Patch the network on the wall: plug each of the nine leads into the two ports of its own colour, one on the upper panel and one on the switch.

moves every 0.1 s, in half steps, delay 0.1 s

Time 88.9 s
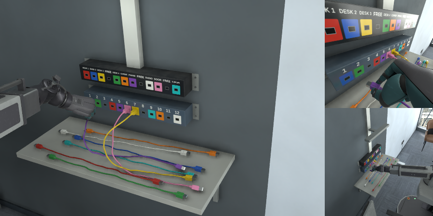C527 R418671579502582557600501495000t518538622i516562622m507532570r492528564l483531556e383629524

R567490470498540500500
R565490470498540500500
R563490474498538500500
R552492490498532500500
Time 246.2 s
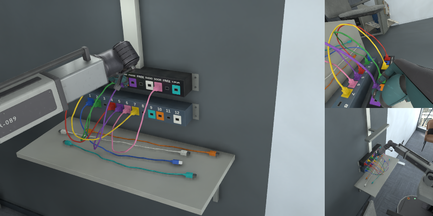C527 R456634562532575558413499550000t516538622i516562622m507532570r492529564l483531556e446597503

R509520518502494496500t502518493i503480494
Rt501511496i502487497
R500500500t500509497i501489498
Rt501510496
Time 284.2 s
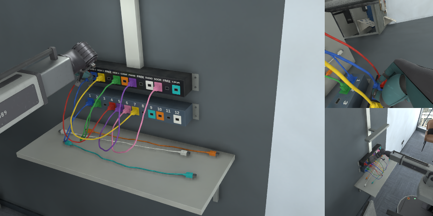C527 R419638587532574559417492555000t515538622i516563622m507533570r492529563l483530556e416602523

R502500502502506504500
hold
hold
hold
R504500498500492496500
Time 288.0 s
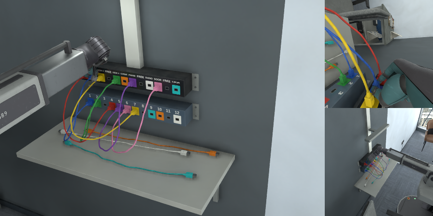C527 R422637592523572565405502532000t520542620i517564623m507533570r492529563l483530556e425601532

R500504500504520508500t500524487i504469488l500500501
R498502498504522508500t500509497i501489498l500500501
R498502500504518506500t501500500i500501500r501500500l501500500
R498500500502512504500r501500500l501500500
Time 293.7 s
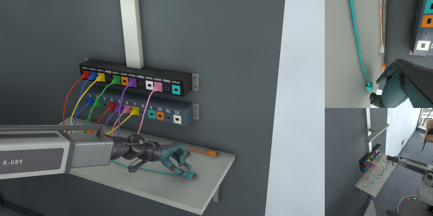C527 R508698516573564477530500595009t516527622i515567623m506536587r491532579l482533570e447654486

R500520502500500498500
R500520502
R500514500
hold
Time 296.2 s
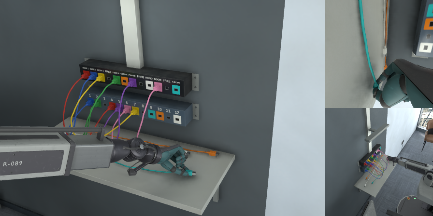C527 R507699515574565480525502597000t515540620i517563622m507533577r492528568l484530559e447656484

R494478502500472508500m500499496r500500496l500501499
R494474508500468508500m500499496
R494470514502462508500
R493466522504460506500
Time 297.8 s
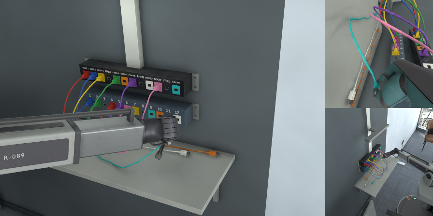C527 R495680541546569556428493569000t515540620i516563622m507533571r492529564l483531557e472640483

R418480549500466492500
R416464553500470490500
R428454550500478492500
R457452541500486494500
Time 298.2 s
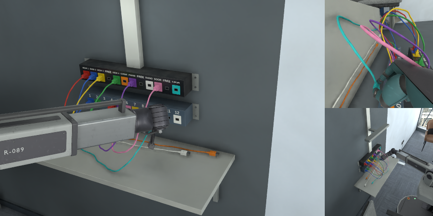C527 R478674552537566565414498551000t515540620i516563622m507533571r492529564l483531557e466636492

R481462527500494496500
R496480514t507529484m500500499
R500494504
hold
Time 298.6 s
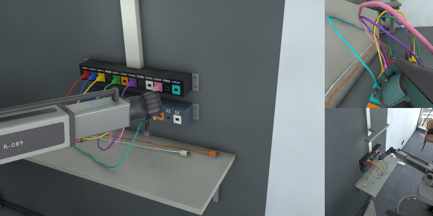C527 R473668557536565567412500547000t515540620i516563622m507533570r492529564l483531557e462629497

hold
hold
hold
hold
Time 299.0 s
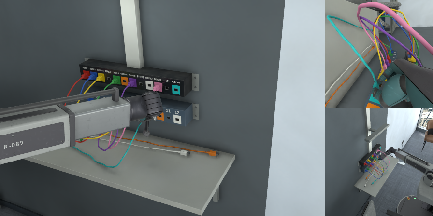C527 R473668557536565567412500547000t516540621i516563622m507533570r492529564l483531557e462629497

hold
hold
hold
R504502500500494504500
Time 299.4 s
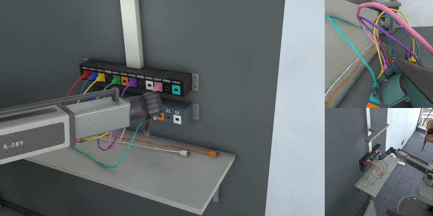C527 R474668557536565567412500547000t517540621i516563622m507533570r492529564l483531557e462629497

R508500500502488508500
R512500502504488508500
R510500502502490506500
R506500506
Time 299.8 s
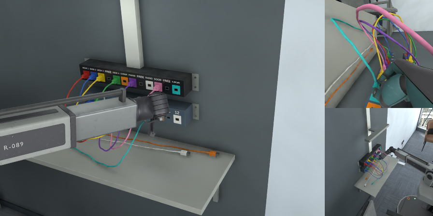C527 R475668557528565570409495541000t517540621i516563622m507533570r492529564l483531557e466630498

R506500510
R506500512t504529484
R506500510
R506500510
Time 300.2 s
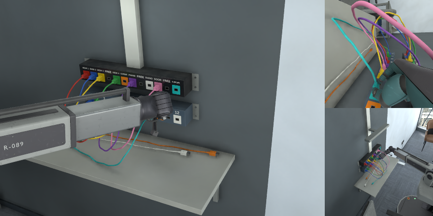C527 R476668558526566571408494539000t517540621i516563622m507533570r492529564l483531557e469631500

R506500510
hold
hold
hold
R504502508500506498500
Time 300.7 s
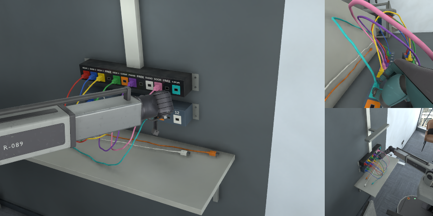C527 R476667559526566571408495539000t517540621i516563622m507533570r492529564l483531557e470631501

R506502510498512498500
R504502510498510498500
Rt503528484i506466485
R504502504500502500500
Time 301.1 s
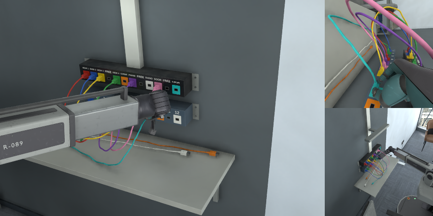C527 R476667560531566569410496544000t517540621i516563622m507533570r492529564l483531557e468630501

R506502504
hold
hold
R508502508500496498500
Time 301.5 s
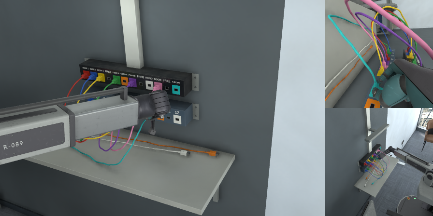C527 R476667560531566569410496544000t516540620i516563622m507533570r492529564l483531557e467630501

R510504510498490494500
R512504514498490494500
R513504516498490494500
R515504519498492496500
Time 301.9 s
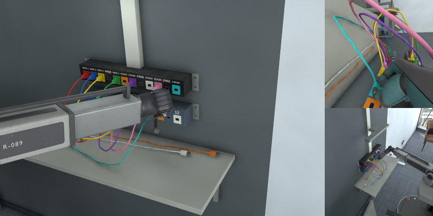C527 R477668561528566570408499539000t517540620i516563622m507533570r492529564l483531557e470630502

R513504518498494496500
R513504516t503529482i505467486
hold
R512506514
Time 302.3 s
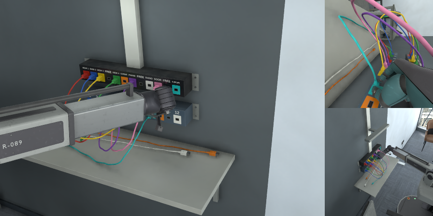C527 R478667562527566570406501534000t519542619i517565623m507533570r492529564l483531557e472629505

hold
hold
R504504506500508502500
R498504500502516506500t501521489i503473491
R496504500504518508500t500508497i500491498r500500499
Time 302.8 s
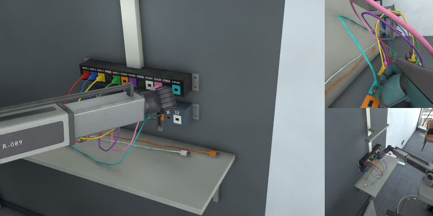C527 R478667562527566570407500536000t519542619i517565623m507533570r492529564l483531557e472629505

R496502500504516506500t501500499i501501500r499500500
R498500500502510504500t502501499i501501500r499500500
R498500498t502501499i501501500r500500499
R492490488500502500500r500500499
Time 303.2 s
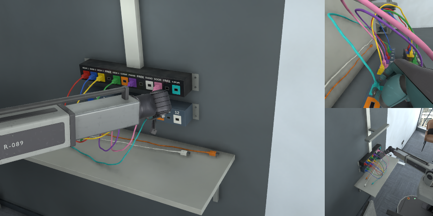C527 R477668561531566568411495545000t517539620i517566623m507533570r492529565l483531557e468630502

R491480472t502503499
R512476452502502504500t497495502i498503500m499504517r499502513l499501514
R540482441504502506500t496488502i498501500m499503513r499501509l500500510
R570492446504506508500t497488502m500502510r499501507l500501508
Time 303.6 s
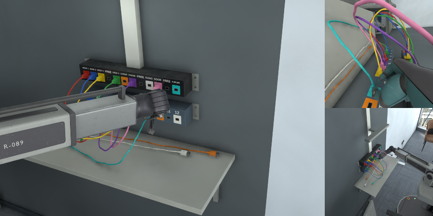C527 R477664556531566568411494546000t518540620i517567623m507533573r492529567l483531559e467628496

R590500455504510506500m500501503r500501503l500501502
R599502463502518504500m500501503r500501503l500501502
R591502467498524504500l500501502
R567502470496532502500m500501503l500501503
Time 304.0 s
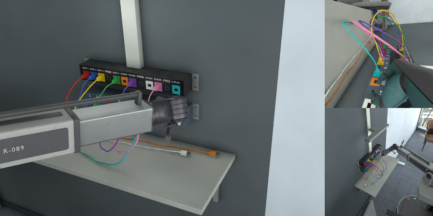C527 R494663545533566568415489552008t515528621i515568623m506535584r491531576l482532567e481629487

R543506475496536500500
R523510479496538500500
R515516480496538500500
R517524483496536500500
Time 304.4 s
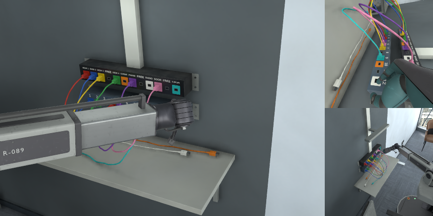C527 R505665539547568556430489571009t515528622i515568623m506536587r491531578l482533570e481629482

R525530485496536502500
R538536489496538502500
R550542496498538502500
R564550504498538502500
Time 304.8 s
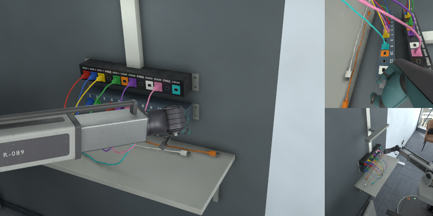C527 R511671535559570541452490587009t515528622i515568623m506536587r491531578l482533570e476633480

R572556514498536504500
R571564528496536504500
R565564538496534502500
R547556540498528500500
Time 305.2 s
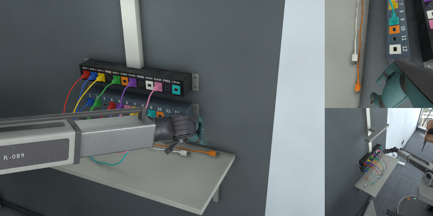C527 R525682537565572523476490597009t515528622i515568623m506536587r491531578l482533570e481642487

R531542533498520500500
R513522518498510500500
hold
R500500502
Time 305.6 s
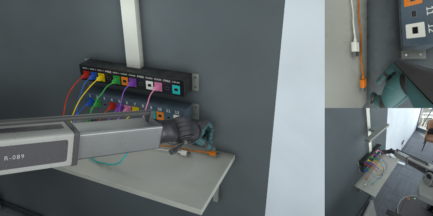C527 R533691543567573512491492599009t515528622i515568623m506536587r491531578l482533570e484649496

hold
R500500502
hold
hold
R498502500
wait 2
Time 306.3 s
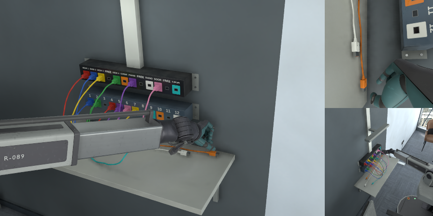C527 R533691543567573512491492599009t515528622i515568623m506536587r491531578l482533570e483649497

hold
R502508506498502494500t500503500i500499500m500500499
R504514510494506486500t500499500i500502500m499500500
R504522514493506480500t500501500i500501500
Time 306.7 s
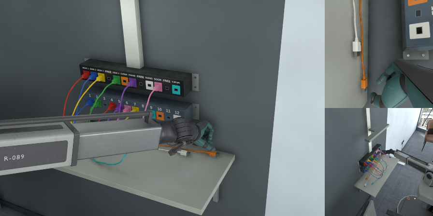C527 R533692543569571511492493599008t515529622i515567623m506536586r491531578l482533570e483650497

R501524516493506478500t500498500
R502528512493506480500
R502526508495504484500m501500500
R502522504
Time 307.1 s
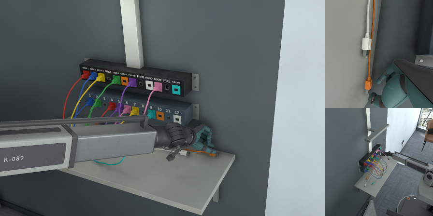C527 R534697546579561504496499600010t515528622i515568623m506536587r491531578l482533570e478657502

R500522502
R500522500
R502518500500502500500
R500512500500506500500
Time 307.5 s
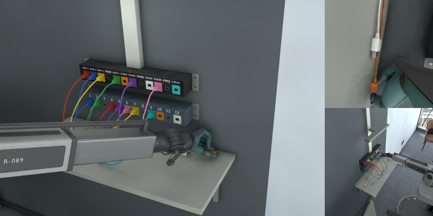C527 R534701546581559503496500600010t515527622i515568623m507537587r491531578l482533570e477661503

R498504502500508502500
R498500500500508502500
R500500500500510502500
R498500502500508502500
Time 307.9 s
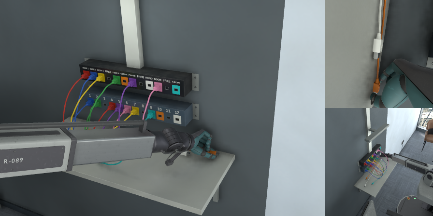C527 R534702546580560499502500600010t515527621i515568623m507537587r491531578l482533570e476662504

R498500502500508502500t501499501
R498500500500508502500
R500500500500508500500
R500502500500508500500
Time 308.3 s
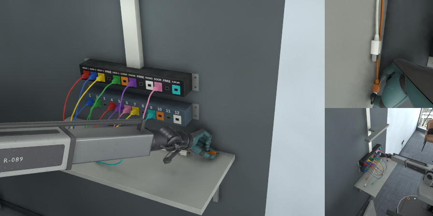C527 R533702546579561494508500600010t515527622i515568623m507537587r491531578l482533570e475662506

R500502500500508502500
R498500500500508502500
R498500500500508502500
R498500502500510502500
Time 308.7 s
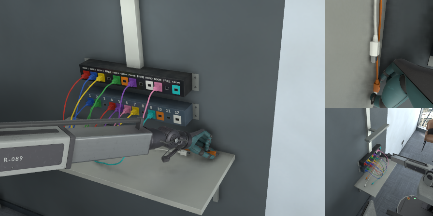C527 R533702545579561490513500599010t514527622i515568623m507537587r491531578l482533570e473662508

R500500502500510502500t502499500
R500500502500512502500
R498500500500512502500t502502500i500502500
R498500500502516502500t501503500i500498500
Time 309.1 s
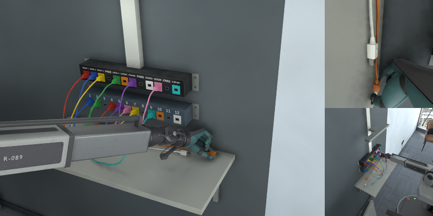C527 R533702545576562484521500598011t514527622i515568623m507537587r491531578l482533570e472661511

R498500500502520502500i500498500
R498500500500520502500i500498500
R498498502500518502500t501498500
R498498500500512502500
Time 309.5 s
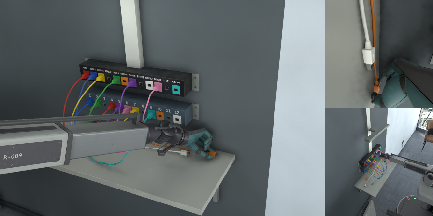C527 R532702545573564474533500594007t514530622i515567623m507537587r491531578l482533570e470661515

R500500500
R500502500500502500500
Rt500502500i500501500
Rt500505500i500498500
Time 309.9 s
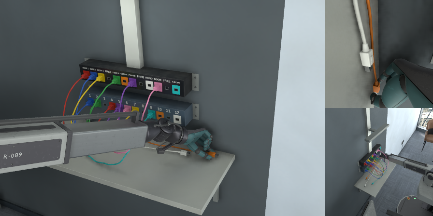C527 R532702545571564471537500593009t515527622i515567623m507537587r491531578l482533570e470660517

hold
Rt501505500
Rt501505500i501496500
Rt501505500i501495499
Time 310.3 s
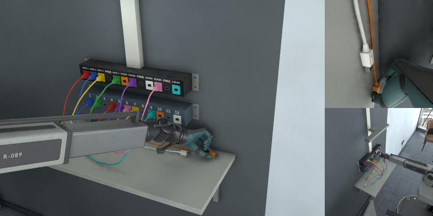C527 R532702545571564471537500593004t514532622i515565623m507537587r491531578l482533570e470661517

hold
Rt501504500i500499500
Rt501507497i500496499m500499499r500500499
Rt503515494i502487497m500498496r500499496l501499497
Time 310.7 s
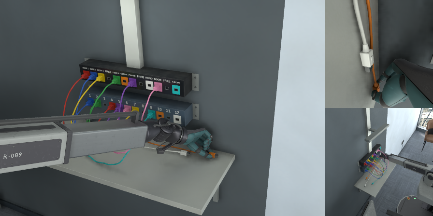C527 R532702545571564471537500593000t514535623i516563622m507537587r491531578l482533570e470660517

Rt503517492i503482495
Rt502509496i502489497m500498496r500499496l502499496
Rt501506497i500492498m500498496r500499496l502500496
Ri500492498m500498496r500499496l502500496
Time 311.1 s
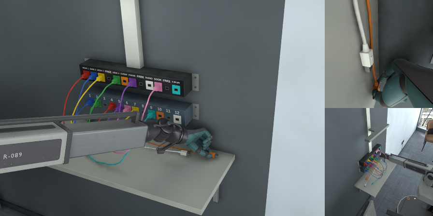C527 R532702545571564471537500593000t515537621i517562622m507534583r492530575l483531566e470660517

Rm500499496r500499496l501499496
R500498500500498502500t502510497i502491498m500499496r500499496l500499496
R500486494502492502500t502514495i502487497m500499496r500499496l500499496
R500474488502484502500i502486496m500499496r500499496
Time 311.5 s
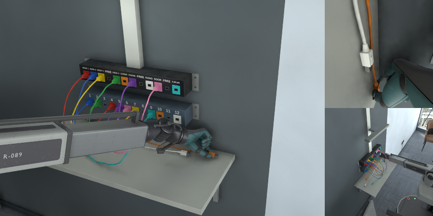C527 R532702545571565472536500593000t515536621i516562622m507533578r492529570l483531560e470660517

R499468482502476504500t502515494i502484495m500499496r500499496l500500498
R497466478502470504500t502518494i503482495m500500496r500500496l500501498
R497466478504468504500t503522491i504478493
R495470480504466504500t504525489i505474491m500500497r500500497
